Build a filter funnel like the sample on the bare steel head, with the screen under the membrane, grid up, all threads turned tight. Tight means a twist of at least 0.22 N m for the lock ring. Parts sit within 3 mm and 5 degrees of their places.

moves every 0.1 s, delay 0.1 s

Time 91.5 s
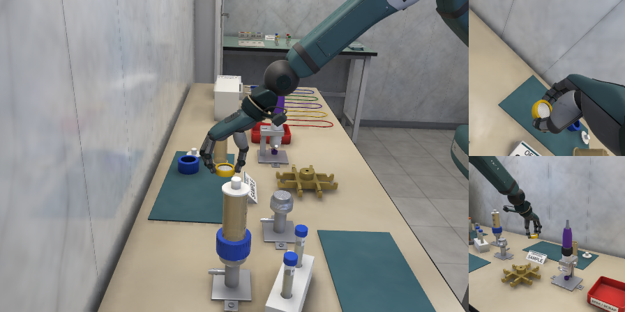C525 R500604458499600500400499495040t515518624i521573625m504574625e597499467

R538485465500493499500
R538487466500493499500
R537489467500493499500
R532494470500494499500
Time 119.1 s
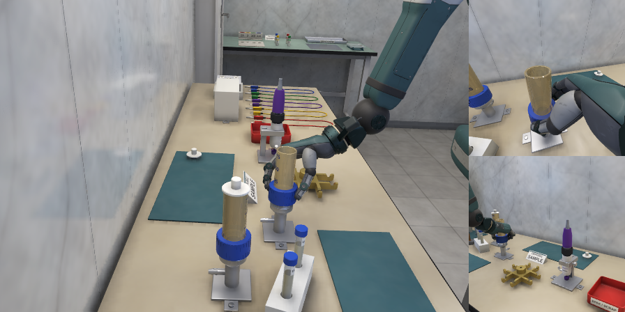C525 R529604436464573442415500553051t515512624i521578625m504578625e611488460

Rt500497500i500503500m500503500
Rt500495500i500505500m500505500
Rt500494500i500507500m500508500
Rt500497500
Rt500500499i500503500m501503500
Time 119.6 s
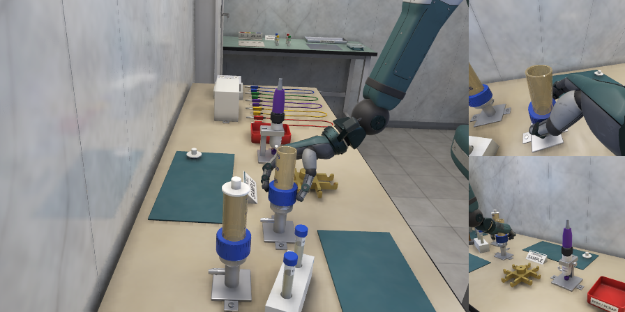C525 R529604435464573442415500552066t515505625i521586625m503586625e611488460

Rt500502500
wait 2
R502498503498502501500
R503496507497503502500
R499496511498504502500
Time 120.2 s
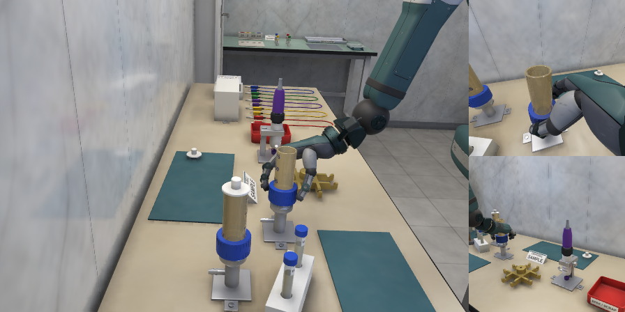C525 R530604436463572441416500554064t515507625i521586625m504587625e611488460

R495499512
R493501503
R492500492500499500500
R489500487500498500500t500507500
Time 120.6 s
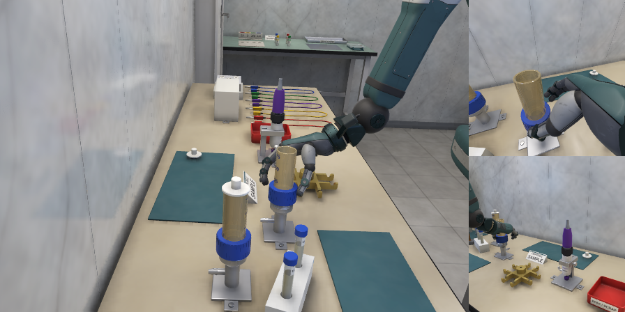C525 R528603439460571442417500556070t515502624i521586625m504587625e611488461

R489501488500498500500t501508500
R501500487500497500500t501509500
R516500487500496500500t500510500
R519500497500499500500t500505500
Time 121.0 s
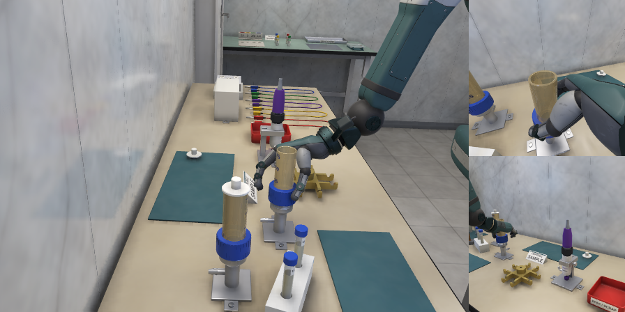C525 R527603433463571440415500553063t515508624i521586625m504587625e611489458

R514500509500501500500t500499500
R512500514500502500500t500497500m499496499
R514500513500502500500i500497500m499495499
R516500510500502500500t500498500i499495500m499495499
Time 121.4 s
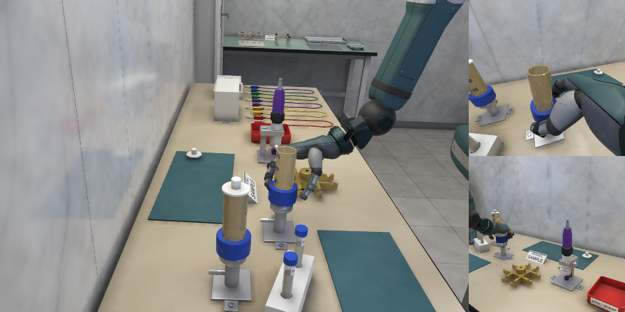C525 R532603435462571440415500553065t515510624i522590625m504589626e612487460

R511500508i499493500
R490501513500503500500i499491500m500500501
R470501517500505500500i500492500
R475501508i500498500
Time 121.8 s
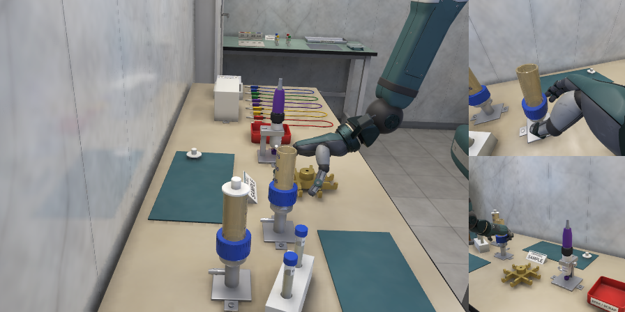C525 R534603440460571442417499556063t515508624i521586625m503585625e613487461

R491500495500499500500i501502501
R495500488500497500500t502506501
R492501487500497500500t503507501i500502500
R489500488t503508501
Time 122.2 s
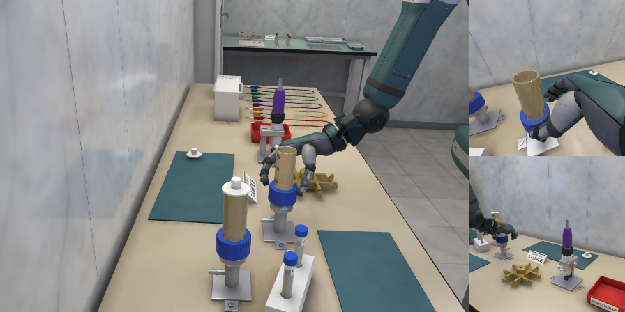C525 R528603439460571442417500556069t513502624i521586626m504586626e611488461

R489500489500498500500t503509501
R502500487500497500500t502510501
R516500487500496501500t502511500
R519499497500499501500t500505500
